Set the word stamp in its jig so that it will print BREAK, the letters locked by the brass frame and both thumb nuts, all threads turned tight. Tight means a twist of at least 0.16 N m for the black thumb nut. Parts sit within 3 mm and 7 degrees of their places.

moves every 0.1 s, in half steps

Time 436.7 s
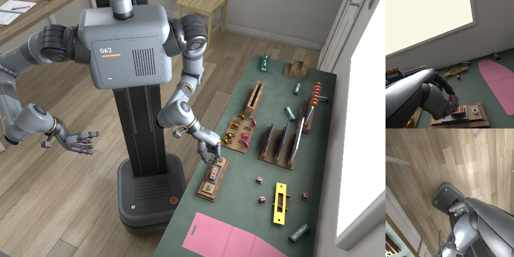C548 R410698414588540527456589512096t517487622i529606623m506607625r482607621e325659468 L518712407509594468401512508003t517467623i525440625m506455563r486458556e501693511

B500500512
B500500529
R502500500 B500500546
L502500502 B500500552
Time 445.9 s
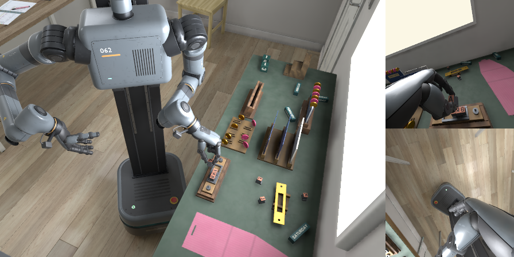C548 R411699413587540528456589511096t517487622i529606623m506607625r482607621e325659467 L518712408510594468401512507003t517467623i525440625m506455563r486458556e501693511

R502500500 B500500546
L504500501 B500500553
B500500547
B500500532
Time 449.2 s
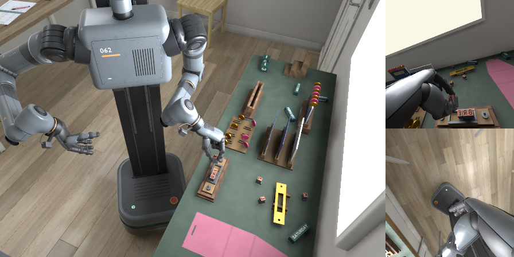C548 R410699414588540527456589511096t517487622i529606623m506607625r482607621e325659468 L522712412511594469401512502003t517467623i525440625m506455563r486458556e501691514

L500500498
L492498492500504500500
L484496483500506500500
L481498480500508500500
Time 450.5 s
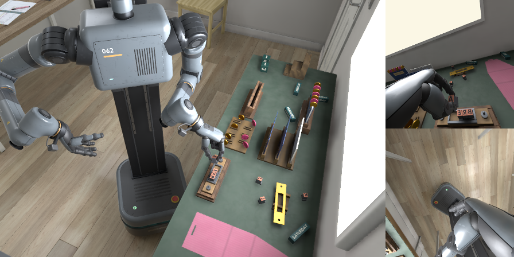C548 R416699412585540534455589508096t517487622i529606623m506607625r482607621e326659459 L523712414512594469401513500003t517467623i525440625m506455563r486458556e499693515

B500500546
B500500531
B500500512
L498498498
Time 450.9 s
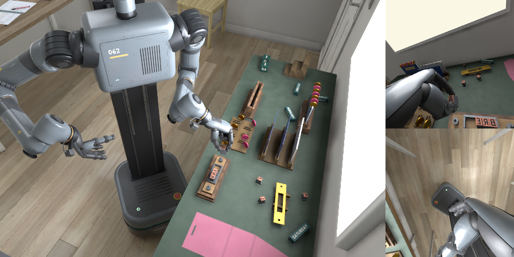C548 R424699409581540543455589503096t517487622i529606623m506607625r482607621e330659447 L531712423515594470401512490003t517468623i525441625m506455563r486458556e496693521

hold
hold
hold
hold
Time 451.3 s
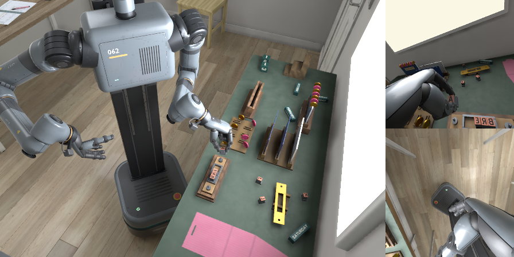C548 R423699409582540542455589504096t517487622i529606623m506607625r482607621e329659448 L530712422515594470401512491003t517468623i525441625m506455563r486458556e496693520

hold
L507498511500496500500
L513496520500494502500
L516498525500494500500
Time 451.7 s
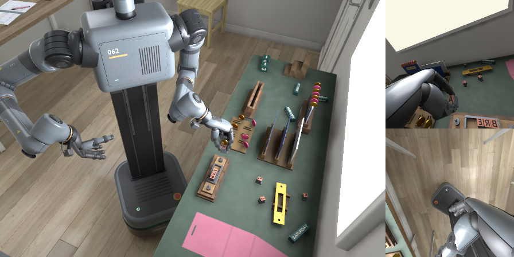C548 R423699409582540542455589504096t517487622i529606623m506607625r482607621e329659448 L532711424515594471401512488003t517468623i525441625m506455563r486458556e495692522

L516502523500492498500
L509502514
hold
L500500500
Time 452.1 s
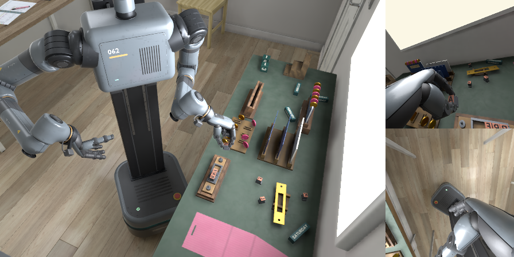C548 R423699410582540542455589504096t517487622i529606623m506607625r482607621e330659448 L534712427516594471402512485003t517468623i525441625m506455563r486458556e495691524

hold
B500500499
B500500489
B500500471
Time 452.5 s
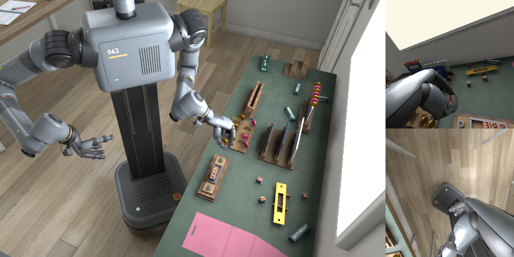C548 R422699410582540540455589505096t517487622i529606623m506607625r482607621e329659449 L533712426516594471402512487003t517468623i525441625m506455563r486458556e495691524

R498500500 L498500498 B500500454
B500500447
B500500453
B500500468
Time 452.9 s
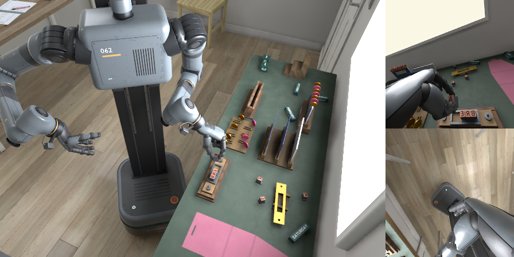C548 R411699414587540528456589511096t517487622i529606623m506607625r482607621e325659465 L522712413512594469401513501003t517468623i525441625m506455563r486458556e500691515

hold
R504500499 L504502501
hold
hold
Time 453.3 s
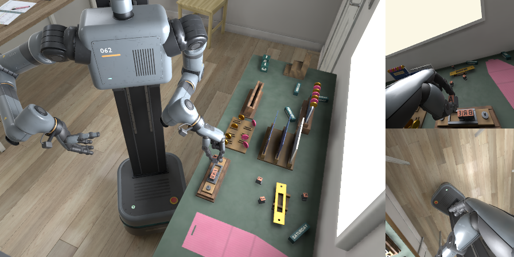C548 R411699414588540527456589512096t517487622i529606623m506607625r482607621e325659468 L522712412511594469401512502003t517468623i525441625m506455563r486458556e501691514

hold
hold
hold
L500500498
L492498492500504500500
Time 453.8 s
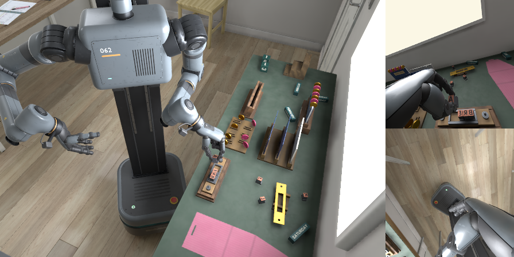C548 R411699414588540527456589511096t517487622i529606623m506607625r482607621e325659467 L522712412511594469401513502003t517468623i525441625m506455563r486458556e501691514

L484496483502506502500
L481498478500508502500
L481502480498508500500e517506484
L489502488e520504489
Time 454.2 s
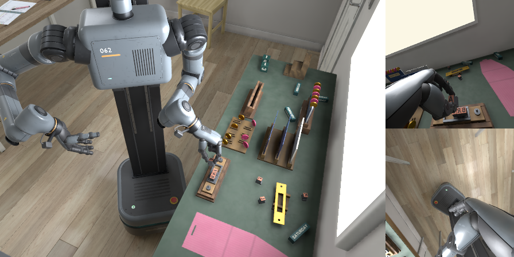C548 R411699414588540527456589512096t517487622i529606623m506607625r482607621e325659468 L518712408509594468401512507003t517468623i525441625m506455563r486458556e502693511

Le509500496
L500500500
hold
B500500502
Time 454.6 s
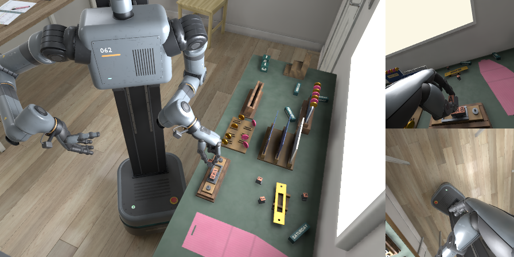C548 R411699414588540527456589511096t517487622i529606623m506607625r482607621e325659468 L518712408509594468401512508003t517468623i525441625m506455563r486458556e503693510

B500500512
B500500529
L502500502 B500500546
R504500499 B500500553
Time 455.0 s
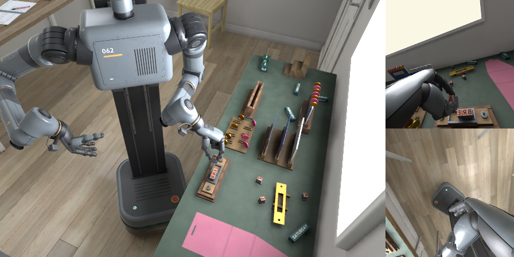C548 R416699412585540534455589508096t517487622i529606623m506607625r482607621e326659459 L523712414511594469401512500003t517468623i525441625m506455563r486458556e501693515

B500500547
B500500531
B500500512
R496500501 L498498498
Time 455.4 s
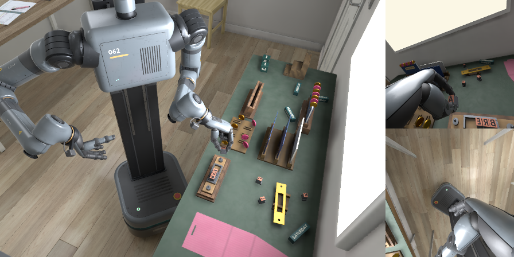C548 R424699409581540543455589503096t517487622i529606623m506607625r482607621e330659447 L531712423514594470401512490003t517468623i525441625m506455563r486458556e497693521

L498500498
hold
hold
hold
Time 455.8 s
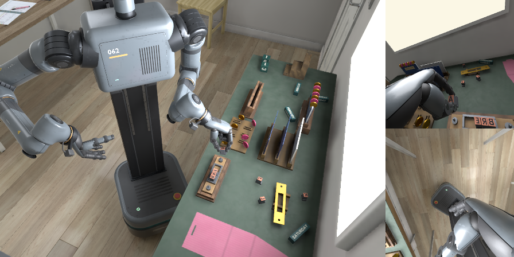C548 R424699409581540542455589504096t517487622i529606623m506607625r482607621e330659447 L530712422514594470401512490003t517468623i525441625m506455563r486458556e498693521

hold
L507498511500496500500
L513496520502494500500
L516498523502494500500
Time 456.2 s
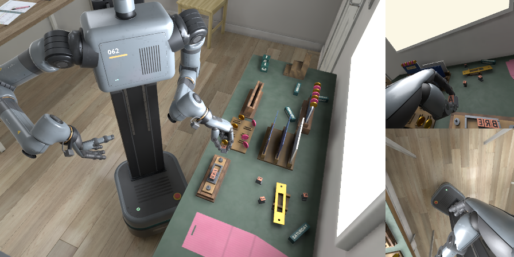C548 R424699409581540542455589504096t517487622i529606623m506607625r482607621e330659448 L532711424515594471401512488003t517468623i525441625m506455563r486458556e497692522

L514502524500494500500
L509502514500494498500
hold
L500500500500500500500
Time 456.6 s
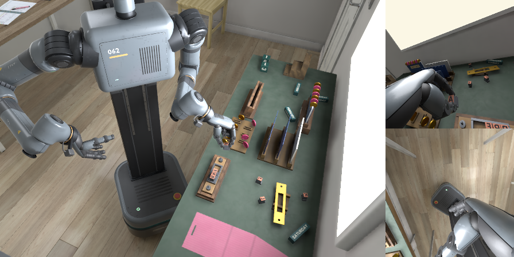C548 R424699410581540542455589504096t517487622i529606623m506607625r482607621e330659447 L534712427517594471402513484003t517468623i525441625m506455563r486458556e497691524

hold
B500500499
B500500489
B500500471
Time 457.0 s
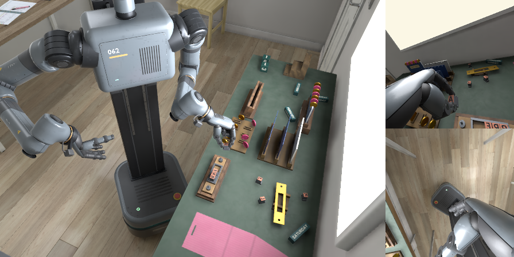C548 R423699410582540542455589504096t517487622i529606623m506607625r482607621e329659448 L533712427516594471402513486003t517468623i525441625m506455563r486458556e497691524

R498500500 B500500453
L498500498 B500500447
B500500453
B500500469
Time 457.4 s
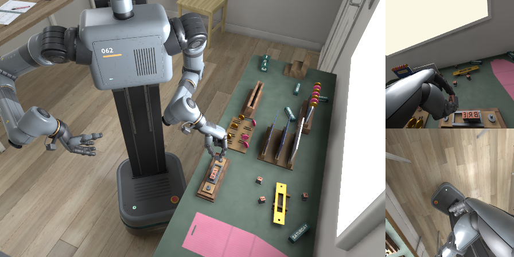C548 R412699413587540529456589511096t517487622i529606623m506607625r482607621e325659465 L523712414512594469401513500003t517468623i525441625m506455563r486458556e502691515

B500500488
R504500499 L504500501
L502500502
hold
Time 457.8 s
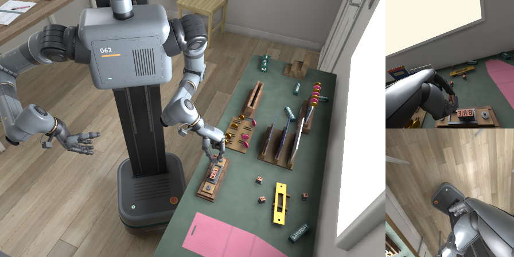C548 R411699414588540527456589512096t517487622i529606623m506607625r482607621e325659468 L522712412511594469401513502003t517468623i525441625m506455563r486458556e503691514

hold
hold
hold
L500500498
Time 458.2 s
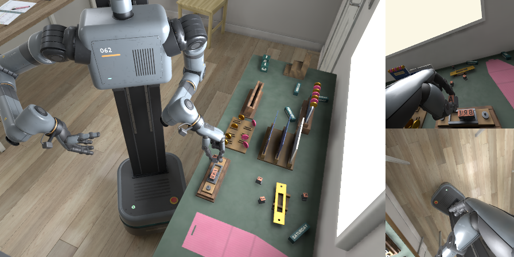C548 R411699414588540528456589511096t517487622i529606623m506607625r482607621e325659467 L522712412511594469401513502003t517468623i525441625m506455563r486458556e503691514

L492498492500504500500
L484496483500506502500
L481500480500508502500
L481504480500508500500
